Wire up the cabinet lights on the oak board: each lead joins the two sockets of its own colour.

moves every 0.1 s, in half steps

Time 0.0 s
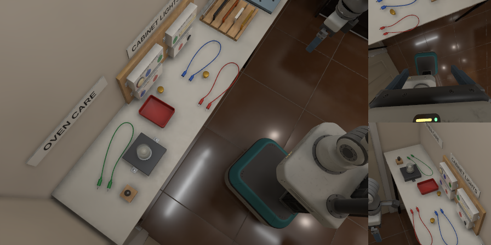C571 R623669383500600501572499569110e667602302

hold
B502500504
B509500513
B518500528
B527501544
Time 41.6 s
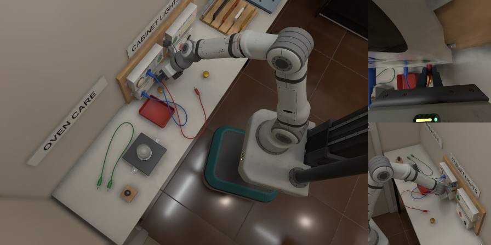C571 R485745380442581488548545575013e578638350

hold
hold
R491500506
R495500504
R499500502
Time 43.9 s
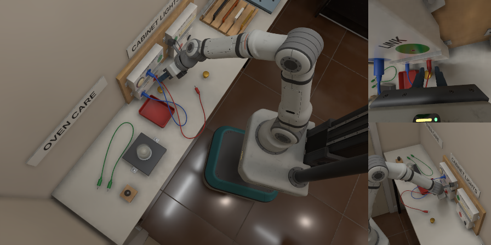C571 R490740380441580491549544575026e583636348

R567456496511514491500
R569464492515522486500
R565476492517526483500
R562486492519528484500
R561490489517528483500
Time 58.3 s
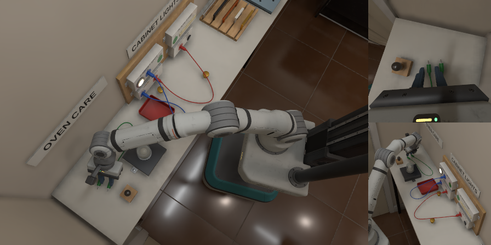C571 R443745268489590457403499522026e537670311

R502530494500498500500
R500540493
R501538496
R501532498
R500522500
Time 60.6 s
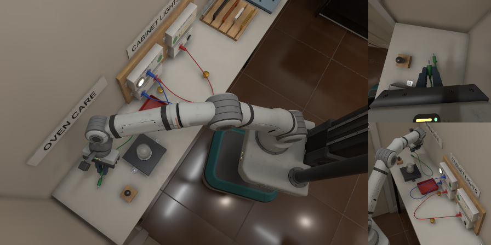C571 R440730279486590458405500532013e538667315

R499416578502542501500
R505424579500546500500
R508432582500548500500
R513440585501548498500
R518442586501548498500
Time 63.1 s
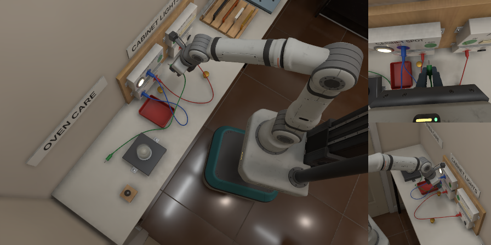C571 R502717380463590523553500585013e602628333

R496520519
R490508510500502500500
R492500504
R496500502
hold
R499498502
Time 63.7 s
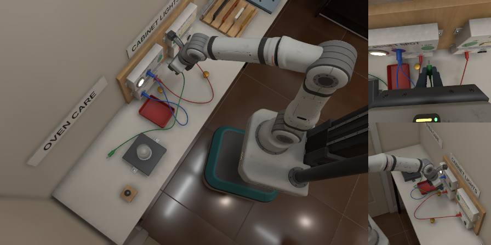C571 R500719382463590523554500584013e599629334

hold
hold
hold
R491500506
R482500512
R477500515
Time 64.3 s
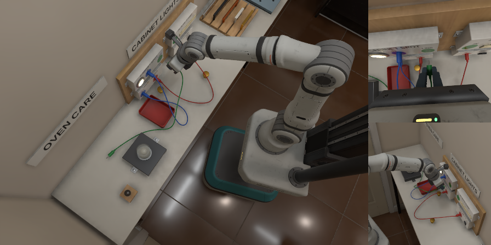C571 R498719384463590523554500584013e597630335

R478500514
R482500512
R486500510
R487500508
R488500506
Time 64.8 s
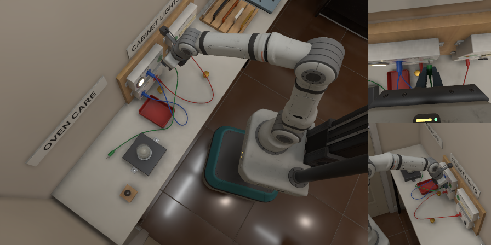C571 R493719387463590523554500584013e592631338

R491500506
R492498504
R492498504
hold
hold
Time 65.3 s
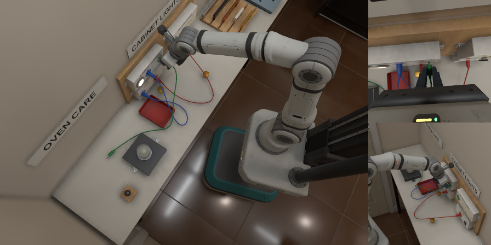C571 R492719387464590523554500584013e591631338

R487500508
R482500512
R479500512
R477500515
R478500514
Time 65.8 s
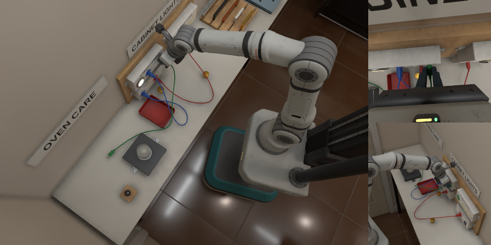C571 R491719388465591522553500584013e588632340

hold
hold
R488500506
R493500503
R497500500
R501498498
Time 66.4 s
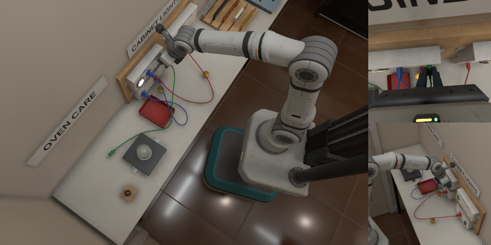C571 R490719388464590523554500584013e589632339

hold
R501498498
hold
hold
R501498498500500500513
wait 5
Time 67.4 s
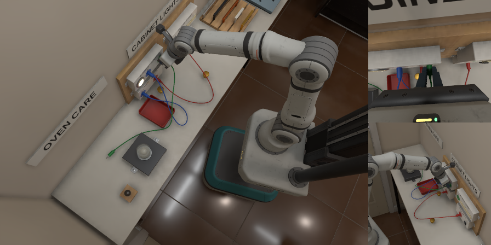C571 R490719388463590523554500584015e590632339

hold
hold
R504492498
R510478490
R512464476
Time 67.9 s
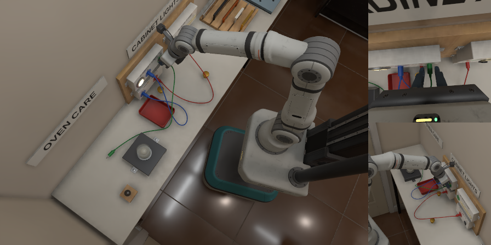C571 R491717387463590523554500584026e591631338

R506458460500498500500
R491464440500492500500
R475478421500482500500
R464492416500474500500
R459502420500466500500
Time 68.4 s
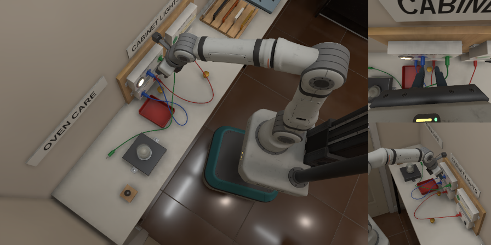C571 R488710371461590519544500590026e595630333

R457510426500462500500
R457512428497460500500
R456514430497460500500
R455516432499460502500
R455518432500460500500
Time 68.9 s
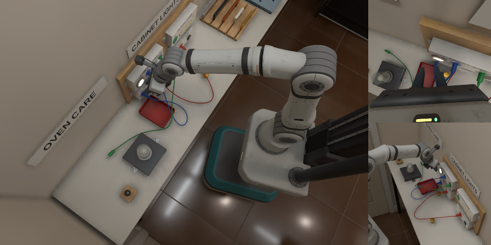C571 R476713352457590504509500600026e587632332

R455518432500460500500
R457520433499462502500
R457520433499462502500
R456520434500460500500
R456524434500460500500
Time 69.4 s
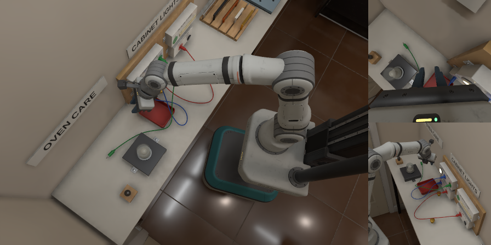C571 R465718334458590489473500596026e576636331

R456526434499460502500
R456526434499462502500
R456526434499462502500
R457530436500460500500
R456534434500462500500
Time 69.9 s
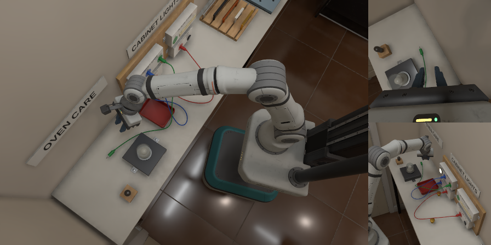C571 R453725317465590475441500581026e561644328

R450542428499466502500
R452552429499474502500
R458558438498484499500
R470556456
R483550476499498502500
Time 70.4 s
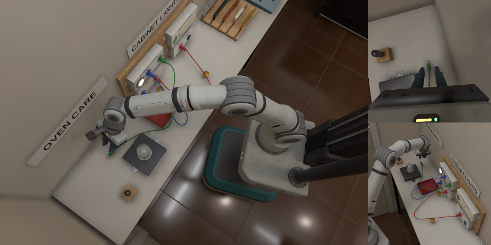C571 R441739300471590468426501567026e546658323

R494536488
R498522496
R500514500
hold
R502502501
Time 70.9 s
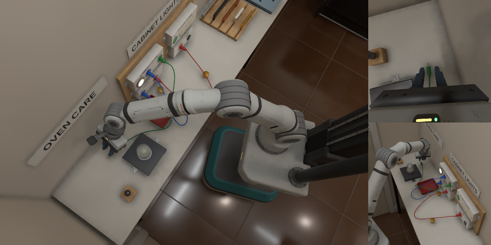C571 R440745299471590467426500567026e543660323

hold
R500500500
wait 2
R503516500500498500500
R503530500500494500500
R503540500
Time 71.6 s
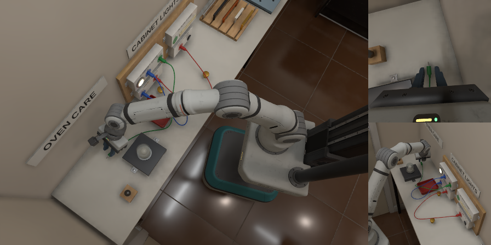C571 R440748299471590467424500565026e542661323

R503538500
R503530500
R501520498500498500500
R500510500
hold
